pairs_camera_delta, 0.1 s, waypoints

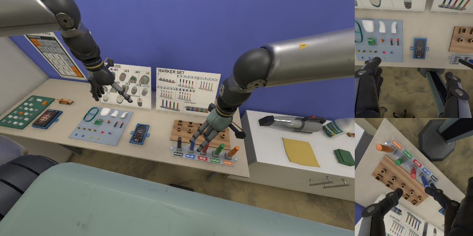R 152 62 501, 0 58 81, -81 48 -34, 45, tips 0 -32 145, 23 103 129, 0 30 147, -23 101 131. L -287 -94 534, 0 58 81, 98 17 -12, 126, tips 0 76 145, 23 -74 147, 0 -74 147, -23 -74 147. Base. Camera 708, 0 -58 -81

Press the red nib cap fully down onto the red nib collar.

done
